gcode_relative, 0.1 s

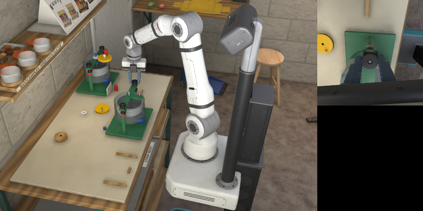R 438 -247 199, 0 -1 -100, -98 -19 0, 29. Base. Camera -54 1167 1166, 20 -78 -60, -97 -26 1

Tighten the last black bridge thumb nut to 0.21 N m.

G91 G1 X0.0 Y0.0 Z0.0 A0.0 B0.0 C0.0 S20.4
